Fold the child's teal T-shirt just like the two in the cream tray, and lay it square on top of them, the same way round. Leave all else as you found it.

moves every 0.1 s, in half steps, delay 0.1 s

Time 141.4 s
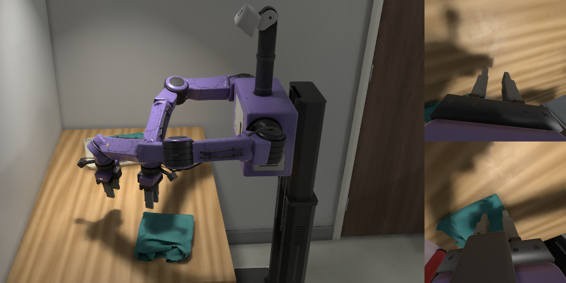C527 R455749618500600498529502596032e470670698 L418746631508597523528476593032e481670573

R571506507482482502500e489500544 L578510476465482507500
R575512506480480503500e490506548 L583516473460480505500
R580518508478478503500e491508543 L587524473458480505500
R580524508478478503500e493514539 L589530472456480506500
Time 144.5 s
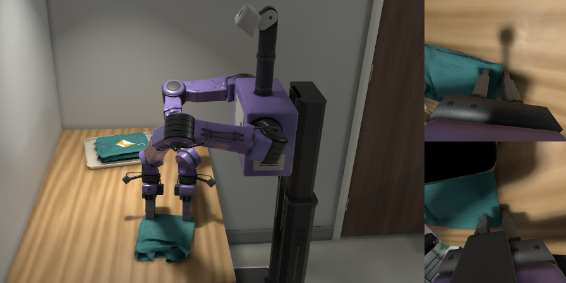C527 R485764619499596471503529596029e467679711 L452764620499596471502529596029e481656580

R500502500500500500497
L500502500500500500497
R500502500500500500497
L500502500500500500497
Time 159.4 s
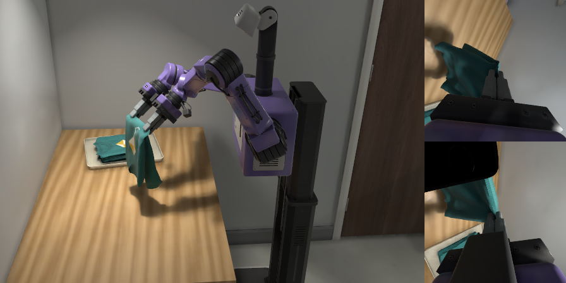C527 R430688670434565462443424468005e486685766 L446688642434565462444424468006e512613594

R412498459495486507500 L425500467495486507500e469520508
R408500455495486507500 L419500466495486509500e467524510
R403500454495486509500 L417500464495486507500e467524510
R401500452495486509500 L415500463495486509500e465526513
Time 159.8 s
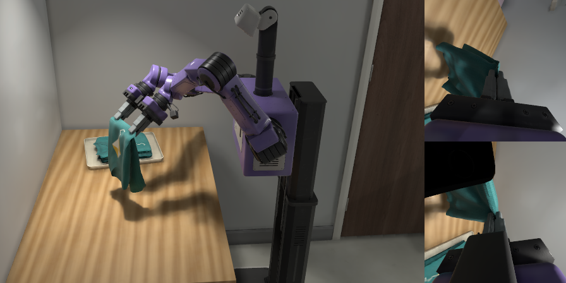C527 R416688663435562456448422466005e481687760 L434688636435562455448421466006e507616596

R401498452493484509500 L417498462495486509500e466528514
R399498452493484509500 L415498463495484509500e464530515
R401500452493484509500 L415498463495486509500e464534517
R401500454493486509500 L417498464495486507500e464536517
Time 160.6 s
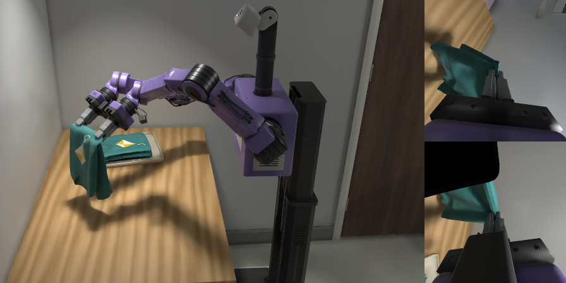C527 R385688649439554442460416463005e471690740 L408688625439554442460416463006e496626601

R429498467495490507500 L440500475497490506500
R438498472497492506500 L449498478497492506500
R449498476497492504500 L457498481497492504500
R466500484 L472498487
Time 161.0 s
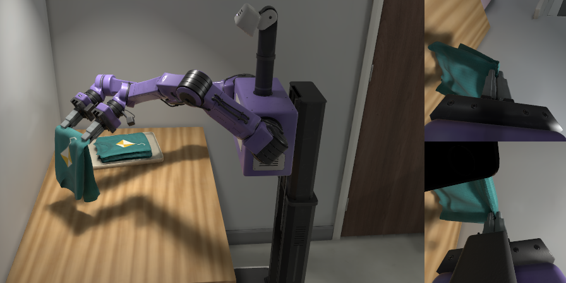C527 R374688643441551437465414463005e468686730 L398688621441551437465414463006e491632603

hold
hold
L500498500500500502500
hold
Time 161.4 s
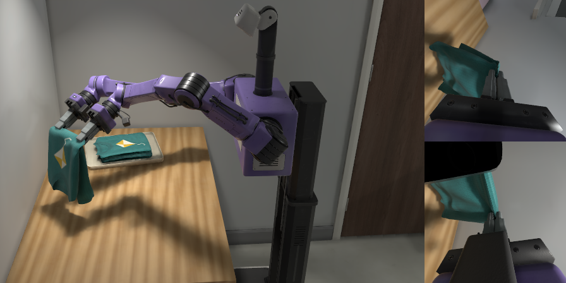C527 R371688642442550436466414463005e468684725 L395688619442550436466414463006e490635605

L500500500
R500500498 B500500497
B501500488
B503500473
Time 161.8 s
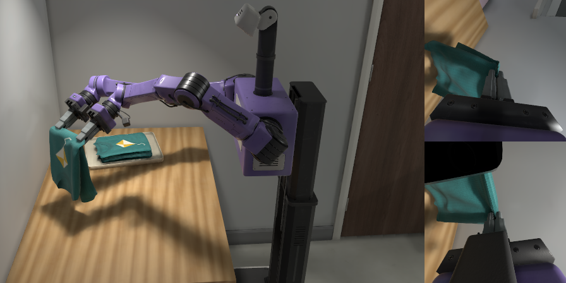C527 R371688642442550436466414463005e468684725 L395688620441550436466413463006e489635605

R501498506 L501500504 B505500456
R499500508 L499500508 B506500443
R499500510 B507500433
R501500506 L501498506 B508499428
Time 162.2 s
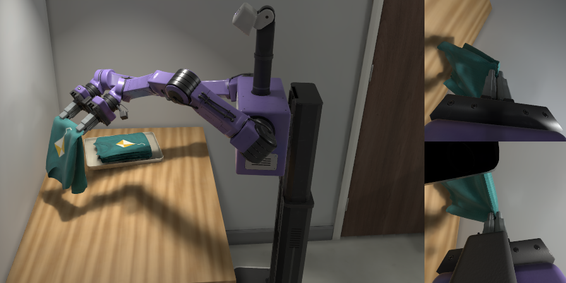C527 R368688668434550444461414468005e474684735 L389688642434550445462414468006e482635613

B508499425
B507499426
B507499429
B507500437
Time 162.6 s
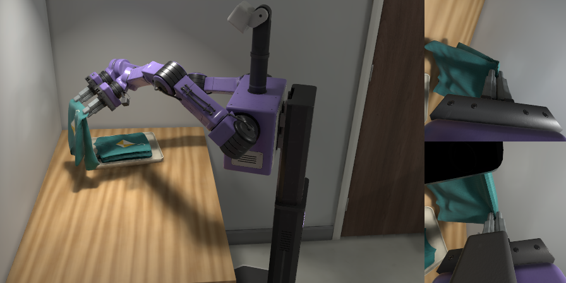C527 R371688709424550460455414477005e489684752 L386688680423550460456414477006e471635631

R500498500500502500500 B506500448
R499500496 B504500461
R499498494 L499500494 B502500476
B503500490
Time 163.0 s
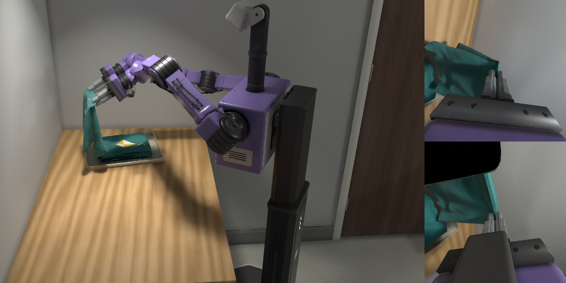C527 R378688736418550471452414484005e502684763 L389688705418550471453413483006e466635646

R499498492 L499498492 B512500494
B527500490
B539499484
B540499483
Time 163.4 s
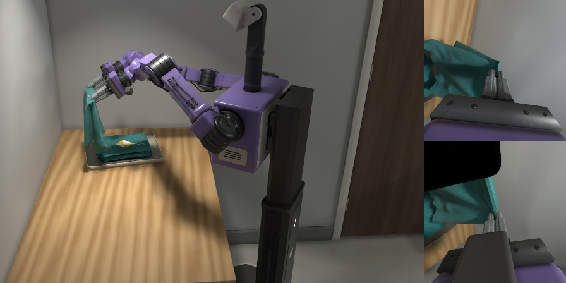C527 R375687741417550474453413484005e500684766 L385687710417550474453413484006e461634650

B531499487
L506496499 B515500495
hold
R520484485
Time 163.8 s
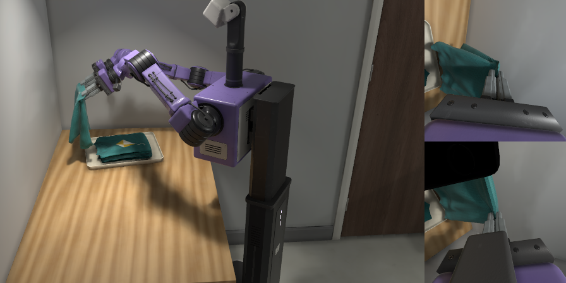C527 R364690755417551476451414487005e493684774 L373690723417551476451414486006e449634659

hold
hold
hold
hold
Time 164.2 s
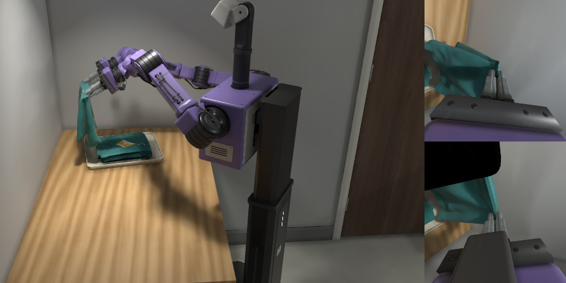C527 R369687752417550476452413486005e493684773 L378687720417550476452413485006e449634659

hold
hold
hold
hold
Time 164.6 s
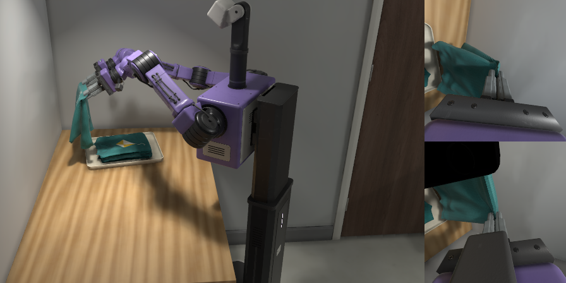C527 R367688752417550476452413486005e493684773 L376688721417550476452413486006e449635659

hold
hold
hold
hold
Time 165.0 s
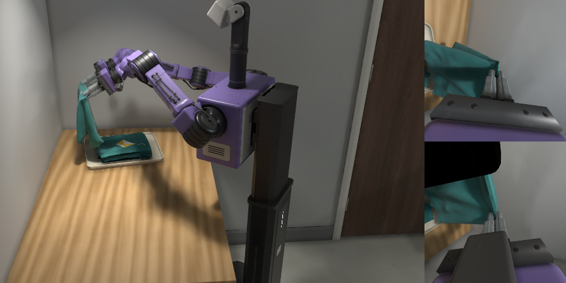C527 R367689753417550476451414486005e493684773 L376688721417550476452414486006e449635659

hold
hold
hold
hold
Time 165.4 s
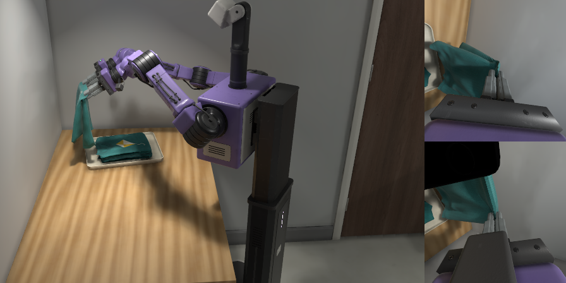C527 R367688753417550476452414486005e493684773 L376688721417550476452413486006e449635659

hold
hold
hold
hold
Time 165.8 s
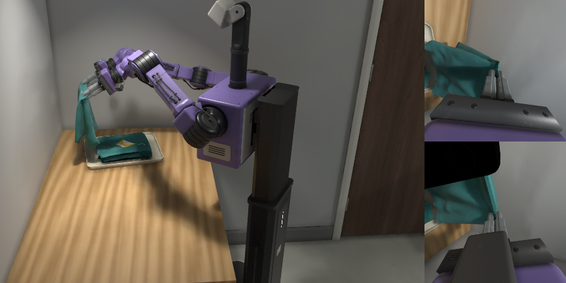C527 R367688752417550476452414486005e493684773 L376688721417550476452413486006e449635659

hold
hold
hold
hold
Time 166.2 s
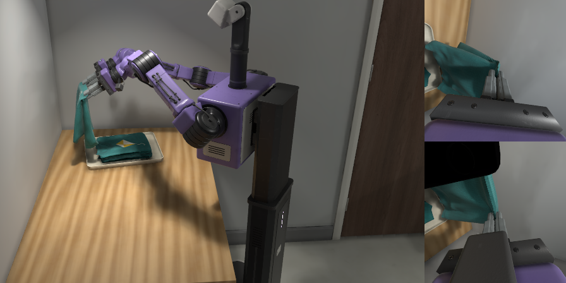C527 R367688753417550476452414486005e493684773 L376688721417550476452413486006e449635659

hold
hold
hold
hold
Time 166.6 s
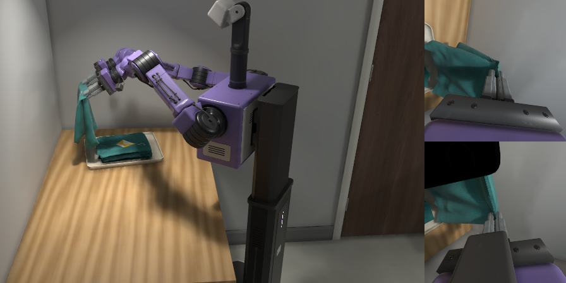C527 R367688753417550476452414486005e493684773 L376688721417550476452413486006e449635659

hold
hold
hold
hold
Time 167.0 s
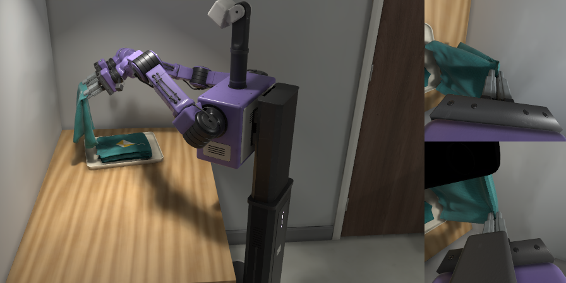C527 R367688753417550476452414486005e493684773 L376688721417550476452413486006e449635659

hold
hold
hold
hold
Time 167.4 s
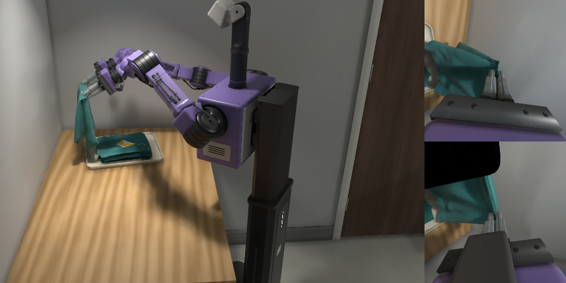C527 R367688753417550476452414486005e493684773 L376688721417550476452413486006e449635659

hold
hold
hold
hold
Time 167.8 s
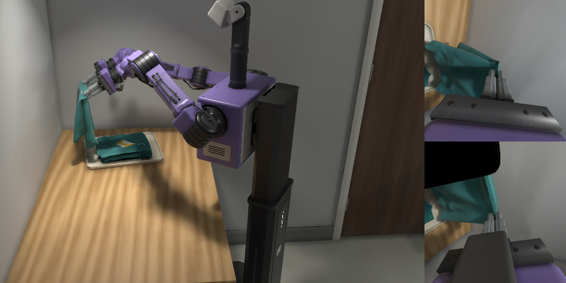C527 R367688753417550476452414486005e493684773 L376688721417550476452413486006e449635659

hold
hold
hold
hold
R498506498 L498506498
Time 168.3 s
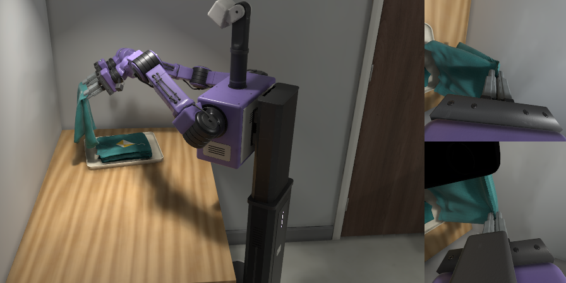C527 R367688753417550476452414486005e493684773 L376688721417550476452413486006e449635659

R494512499 L496514499
R492524497 L492526497
R490534497 L490534497
R492542497 L490540497
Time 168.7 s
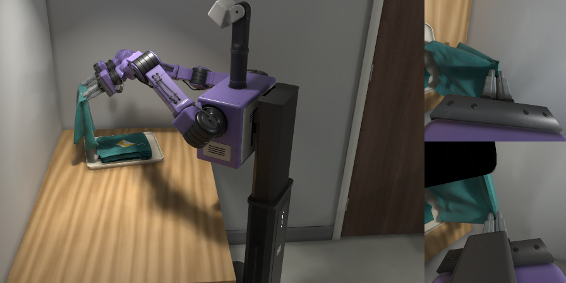C527 R366691752417550476452414486005e493684773 L375691721417550476452413486006e449635659

R492544499 L494542497
R496542499 L498542498
R500538500 L500540498
R504534499e508524501 L502534500
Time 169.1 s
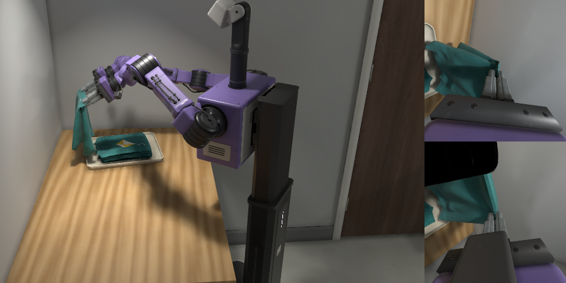C527 R365697752417550476452414486005e493687772 L374697720417550476452413486006e448638661

R506526501 L506526501
R513520504 L513520504e499508504
R519514506 L519514506e501504504
R527508507 L527510507500500498500e502500504
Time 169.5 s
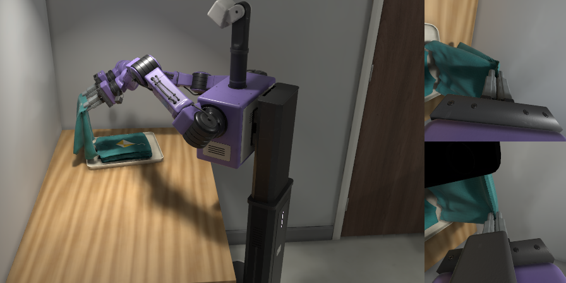C527 R366702752417550476452414486005e494690772 L375702721417550476452413486006e447640662

R531504508502500498500 L533504508499500496500e506494503
R538504511501498496500 L537502509501500496500
R540502511501500494500 L540502511501500494500
R542504511501500494500 L542504511501500494500
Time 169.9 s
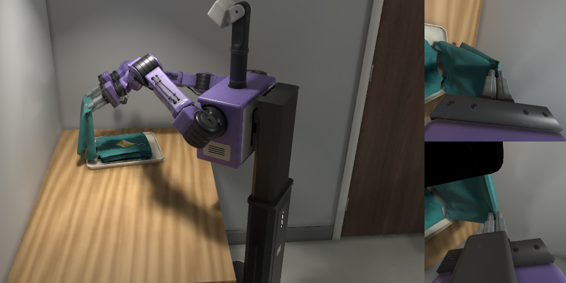C527 R371703754418551476451414486005e497692776 L380703722418552476450414486006e448639662

R542504511501500494500 L542504513501500494500
R542508513501500494500 L542506513501500494500
R540510511501500494500 L540510511501500494500
R538516511501500492500e527510521 L537516509501500494500
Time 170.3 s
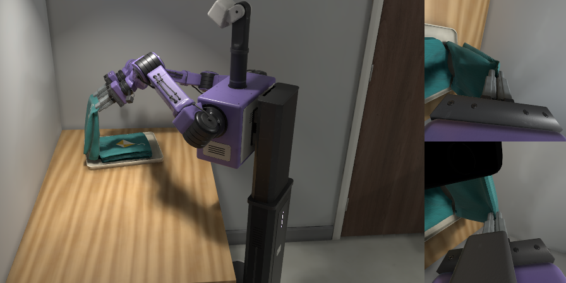C527 R378704756419554477448416485005e502692781 L387704724420555477448416485006e450638663

R536518510 L536518510501500494500
R531520508501500494500 L531520508
R527518507 L527520507
R519514504 L519514504
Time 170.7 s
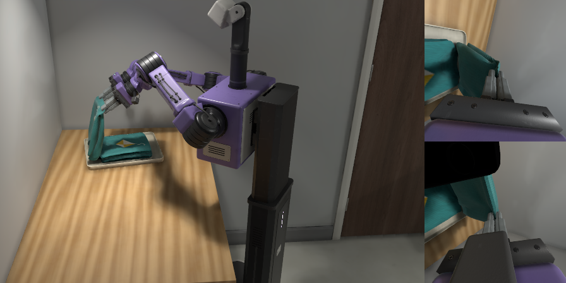C527 R383707757421557477445418485005e507694785 L392707726421557477445418484006e452637665

L510508503
hold
hold
R500500500
hold
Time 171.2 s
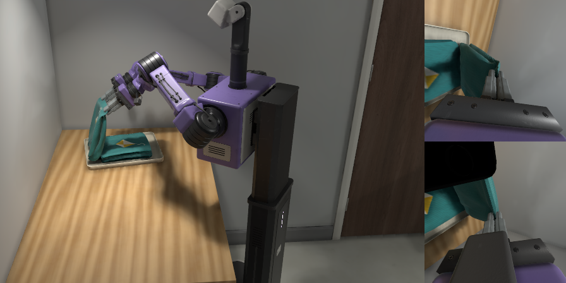C527 R385708758421558477445418484005e509694786 L394708726421557477445418484006e453638666

hold
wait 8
R506506503 L508506501502500498500
R515514506502500498500 L517514504
R525524509501500496500 L527524509501500496500e499508506
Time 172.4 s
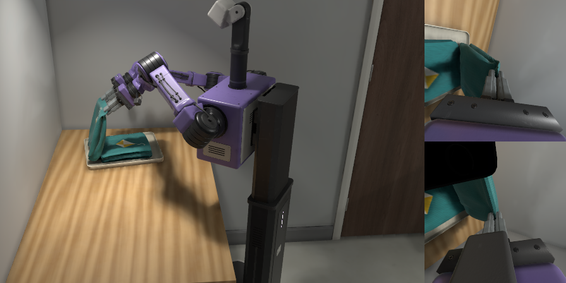C527 R385708758421558477445418484005e509694786 L394708726421557477445418484006e453638666

R534530510501500494500 L534532512501500494500
R542538513501500492500e532514516 L540538513503500492500
R546546512503498490500 L546544512503500490500e493520509
R552550515502500488500 L552550513502500488500e487528506
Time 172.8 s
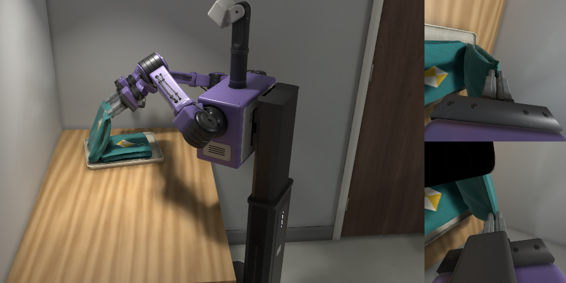C527 R390713759423560478442420484005e513695789 L399713728423560478442420483006e453639667

R554554515504500487500 L556554515502500488500e489530509
R556556515504500487500 L556556515504500487500e489532511
R557558517504500487500 L557558517504500487500e487538512
R559558517503500490500 L559558517505500489500e490540513
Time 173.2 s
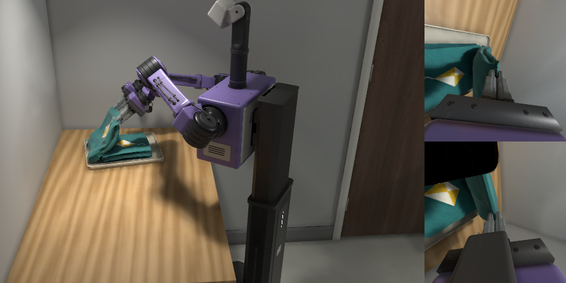C527 R398721762427565479437424482005e519698792 L407721730427565479437424482006e451644669

R557558517503500490500 L556558515503500492500e490544515
R556558515503500490500 L556558515503500492500e490546515
R554556515503498490500 L554558515503500490500e492546515
R554556513503500490500 L554556515503500490500e494546513
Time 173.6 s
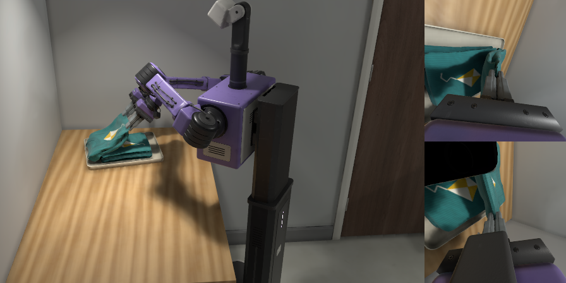C527 R407730764431569480433428481005e527699794 L416730733431569480433428481006e450650671

R550554514 L550552514503500492500e496546513
R548548512501500494500 L548548514503500494500e498546514
R544546515501500494500 L544544513501500494500e497546510
R540540511501500494500 L542542511501502494500e495548509
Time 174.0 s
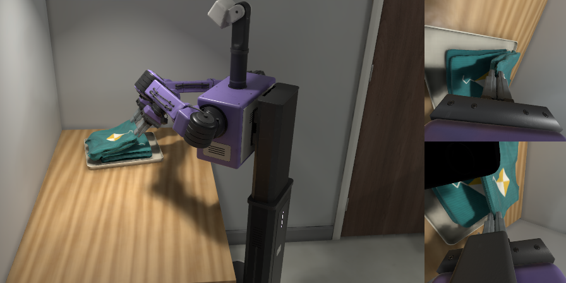C527 R415739767434573481430431480005e534701796 L425739735434573481430432479006e449658673

R536538510501500492500 L536538510501500494500e497542506
R531530508 L531532508e501532506
R527526507 L527524507502500498500e501532508
R523522505 L523520505e501526504
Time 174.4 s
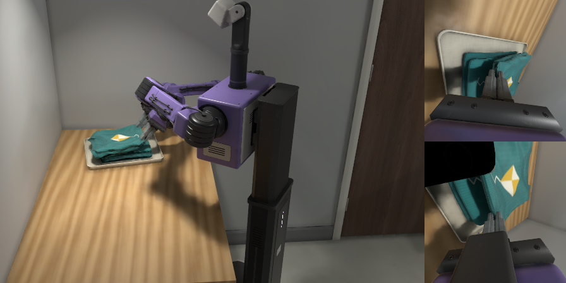C527 R421745768437575482428434480005e538701797 L431745737437575481428434479006e448665675

R517516506 L519516504e498526502
R510508503 L510510503
hold
R502502500
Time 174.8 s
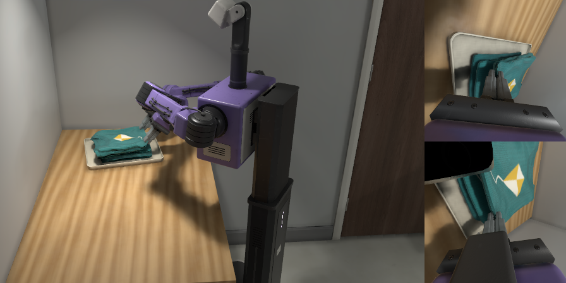C527 R425748769437575482427434480005e541701797 L434748738437575482428434479006e449669676

hold
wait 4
R502500500
R504502501 L504502501
R508506503 L506506503
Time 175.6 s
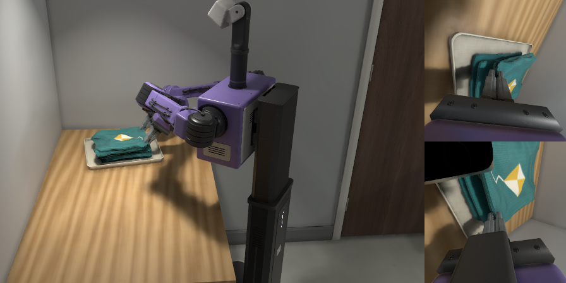C527 R425748769437576482427434479005e541701797 L434748738437575482428434479006e449669676

R511508505 L513508504
R513510504 L515510504e502518504
R515512504 L515512504e500524502
R515512504 L515512504e498530500
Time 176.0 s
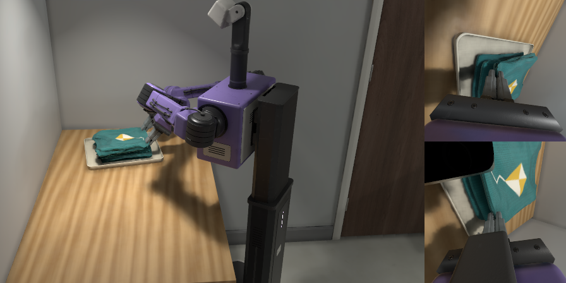C527 R426750770437576482427434480005e543701798 L436750738437575482428434479006e449670676

R513512504 L513512504
R511510505 L510510503
R508508503 L508508503
R506506501 L506506501
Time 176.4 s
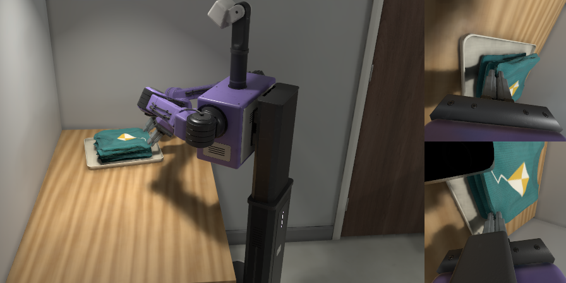C527 R428751771437576482427434480005e545701798 L438751739437575482428434479006e450674677

hold
hold
hold
R502498500500500500513 L502500500500500498512
R502496500 L502498500
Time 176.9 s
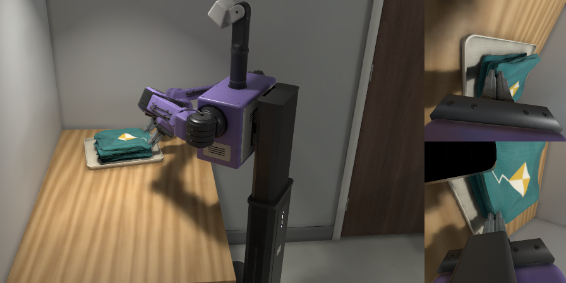C527 R429752771437575482427434479005e545701798 L438752739436575482428434479006e450674677

R500494500 L502496500
R500494500 L500494500
R502492502502500498500 L502492502502500498500
R508490503501500496500 L506490503501500496500
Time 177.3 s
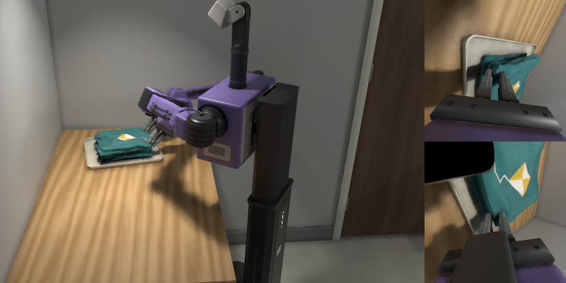C527 R429751771437575482427434480018e545700798 L438751739437575482427434479018e450674677

R515484504503500492500 L515486504503500492500
R519480506504500487500 L519480504504500487500
R521470505506500481500 L523470503506500481500
R521462503509500475500 L522462499507500475500
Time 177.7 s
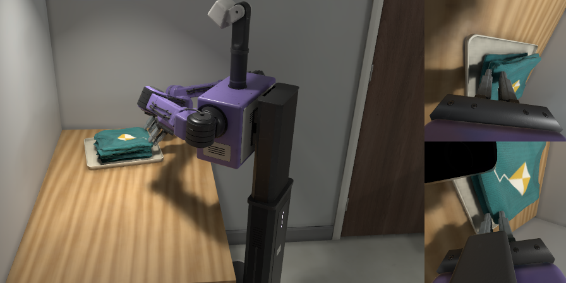C527 R431749772440578483425437479018e546699799 L440750740440578483425437478018e449672676

R514450502510500466500 L517452492508500467500e458474457
R508442501511500462500 L512442484511500462500e446474442
R496430499511500458500 L501430474513500458500e439470429
R485422496511500458500 L491422465513500458500e437470417
